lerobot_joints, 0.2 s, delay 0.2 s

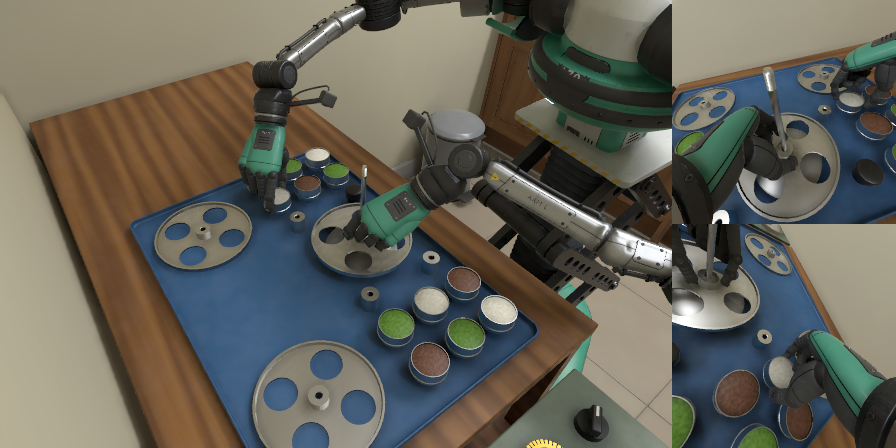R joints 84 44 -84 75 96 -51 -25, 624 -171 858, -1 -1 -100, 64 77 -1, 31, tips 15 15 124, 15 78 125, 7 43 73, -10 40 64, -21 39 58. L joints 57 35 -65 112 26 -66 90, 530 -9 869, 10 -49 -87, -98 -18 -1, 17, tips 16 -25 124, 16 -69 125, 6 -44 64, -10 -42 56, -22 -41 51. Torso joints 228. Camera 814 461 1410, -32 -64 -69, -89 45 -1
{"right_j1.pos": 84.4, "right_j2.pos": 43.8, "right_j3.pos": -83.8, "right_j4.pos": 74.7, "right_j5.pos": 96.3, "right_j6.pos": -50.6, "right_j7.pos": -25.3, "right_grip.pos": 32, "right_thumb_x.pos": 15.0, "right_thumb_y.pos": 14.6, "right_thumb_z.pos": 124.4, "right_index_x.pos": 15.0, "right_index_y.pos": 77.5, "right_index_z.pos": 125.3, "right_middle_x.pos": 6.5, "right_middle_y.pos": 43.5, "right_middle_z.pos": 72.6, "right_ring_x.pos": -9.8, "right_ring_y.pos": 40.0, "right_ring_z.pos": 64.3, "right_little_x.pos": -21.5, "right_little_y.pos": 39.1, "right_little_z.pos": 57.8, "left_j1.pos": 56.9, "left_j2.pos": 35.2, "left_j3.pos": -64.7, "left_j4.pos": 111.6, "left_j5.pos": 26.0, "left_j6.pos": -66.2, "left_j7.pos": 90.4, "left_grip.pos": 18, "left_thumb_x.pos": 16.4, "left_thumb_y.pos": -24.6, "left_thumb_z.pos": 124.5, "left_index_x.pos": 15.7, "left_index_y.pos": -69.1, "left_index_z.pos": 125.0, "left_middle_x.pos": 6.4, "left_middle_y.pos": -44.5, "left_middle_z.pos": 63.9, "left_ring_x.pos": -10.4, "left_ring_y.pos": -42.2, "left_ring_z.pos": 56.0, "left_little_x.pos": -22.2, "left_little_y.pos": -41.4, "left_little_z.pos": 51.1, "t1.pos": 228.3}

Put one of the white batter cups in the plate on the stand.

{"right_j1.pos": 84.8, "right_j2.pos": 43.8, "right_j3.pos": -83.7, "right_j4.pos": 75.3, "right_j5.pos": 96.0, "right_j6.pos": -50.9, "right_j7.pos": -24.5, "right_grip.pos": 16, "right_thumb_x.pos": 16.0, "right_thumb_y.pos": 33.9, "right_thumb_z.pos": 121.3, "right_index_x.pos": 17.0, "right_index_y.pos": 59.4, "right_index_z.pos": 122.3, "right_middle_x.pos": 6.6, "right_middle_y.pos": 43.5, "right_middle_z.pos": 68.7, "right_ring_x.pos": -9.8, "right_ring_y.pos": 39.9, "right_ring_z.pos": 60.0, "right_little_x.pos": -20.4, "right_little_y.pos": 40.1, "right_little_z.pos": 54.2, "left_j1.pos": 57.0, "left_j2.pos": 35.8, "left_j3.pos": -64.4, "left_j4.pos": 112.2, "left_j5.pos": 26.6, "left_j6.pos": -66.4, "left_j7.pos": 90.2, "left_grip.pos": 22, "left_thumb_x.pos": 16.0, "left_thumb_y.pos": -21.2, "left_thumb_z.pos": 124.4, "left_index_x.pos": 15.4, "left_index_y.pos": -71.5, "left_index_z.pos": 125.0, "left_middle_x.pos": 6.4, "left_middle_y.pos": -43.3, "left_middle_z.pos": 73.9, "left_ring_x.pos": -10.3, "left_ring_y.pos": -40.8, "left_ring_z.pos": 64.7, "left_little_x.pos": -21.1, "left_little_y.pos": -39.7, "left_little_z.pos": 58.3, "t1.pos": 228.3}
